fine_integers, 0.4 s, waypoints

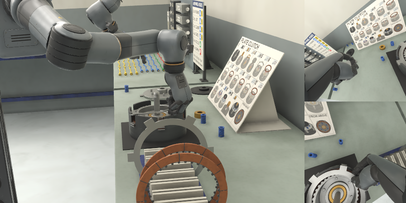R 476 -286 111, -20 59 -78, 30 -72 -62, 0, tips 17 41 122, 24 56 125, 6 54 126, -14 43 56. L 422 44 204, 0 0 -100, -97 -23 0, 0, tips 35 -78 95, 30 -110 121, 6 -40 65, -13 -38 59. Base. Camera 65 -1381 493, 29 91 -29, 95 -31 -4
47599,-28582,11108,-24282,-4668,1165,0,1686,4145,12190,2431,5636,12542,560,5414,12577,-1356,4279,5601,42238,4382,20409,24590,-19509,-5,0,3548,-7755,9478,2950,-10985,12074,560,-4027,6461,-1304,-3771,5905,0,0,0

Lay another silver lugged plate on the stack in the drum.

48299,-30942,11576,-24357,-4637,1181,269,1670,3826,12200,2435,5931,12554,560,5698,12612,-1346,4283,5593,42299,4297,20402,24594,-19513,-23,0,3518,-7729,9506,2929,-10991,12071,560,-4029,6451,-1283,-3775,5895,1,-1,-2
